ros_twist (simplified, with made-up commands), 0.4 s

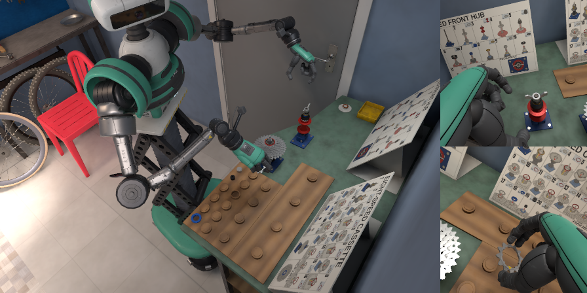R 431 -148 160, 10 21 -97, 94 -34 2, 44, tips 15 16 124, 24 74 125, 7 77 125, -10 41 61, -21 40 56. L 525 214 271, -8 -42 -90, -98 19 -1, 40, tips 15 -9 117, 15 -85 118, 6 -43 75, -9 -40 66, -21 -39 60. Base. Camera 567 -792 995, -26 62 -74, 95 28 -10

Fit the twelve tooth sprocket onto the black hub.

right_twist: {linear: {x: 0.023, y: 0.205, z: 0.072}, angular: {x: -0.20, y: 0.13, z: -0.19}}
right_gripper: {position: 0.042}
right_thumb: {thumb_x: 0.000, thumb_y: 0.000, thumb_z: 0.000}
right_index: {index_x: 0.000, index_y: 0.000, index_z: 0.000}
right_middle: {middle_x: 0.000, middle_y: 0.003, middle_z: 0.002}
right_ring: {ring_x: 0.000, ring_y: 0.000, ring_z: 0.005}
right_little: {little_x: 0.000, little_y: 0.000, little_z: 0.000}
left_twist: {linear: {x: 0.000, y: 0.000, z: 0.000}, angular: {x: 0.00, y: 0.00, z: 0.00}}
left_gripper: {position: 0.040}
left_thumb: {thumb_x: 0.000, thumb_y: 0.000, thumb_z: 0.000}
left_index: {index_x: 0.000, index_y: 0.000, index_z: 0.000}
left_middle: {middle_x: 0.000, middle_y: 0.000, middle_z: 0.000}
left_ring: {ring_x: 0.000, ring_y: 0.000, ring_z: 0.000}
left_little: {little_x: 0.000, little_y: 0.000, little_z: 0.000}
cmd_vel: {linear: {x: 0.000, y: 0.000}, angular: {z: 0.000}}
